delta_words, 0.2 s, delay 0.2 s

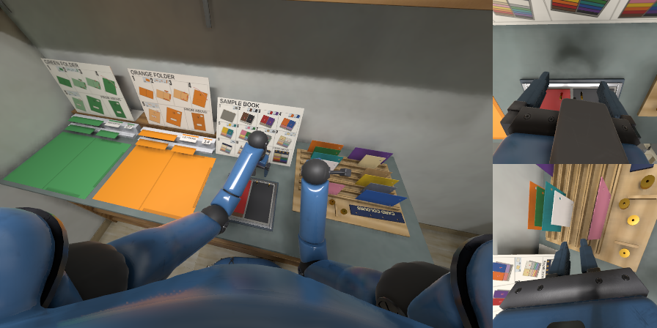R 286 567 362, 40 78 48, 15 46 -88, 22. L 47 668 446, 2 100 8, 91 2 -41, 94. Base. Camera 731, 0 81 58, 100 0 0

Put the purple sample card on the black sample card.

R right 89 down 5 away 49 tipnear 8 cw 8 tipright 4 L right 0 B500500500
